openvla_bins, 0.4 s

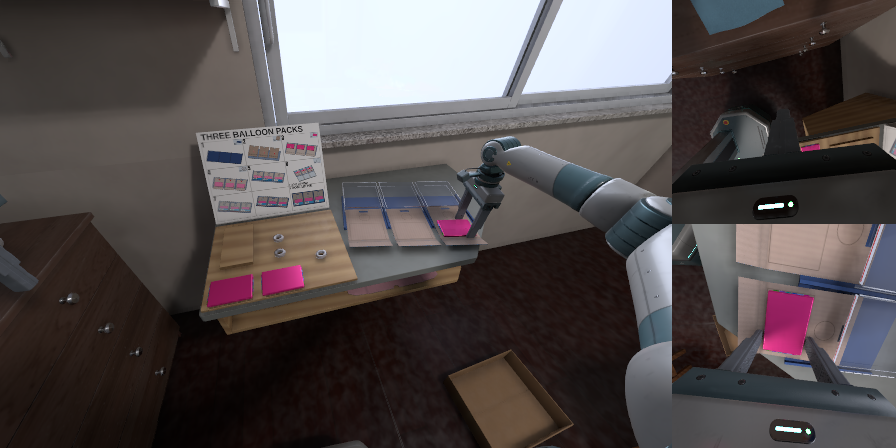R 430 3 817, -1 74 67, -4 -67 74, 80. L -528 98 412, 0 76 65, -16 -65 75, 0. Base. Head -9 40. Camera 556, 0 -76 -65

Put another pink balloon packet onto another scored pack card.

103 106 97 128 128 126 188 128 128 128 128 128 128 0 128 128 128 128 128
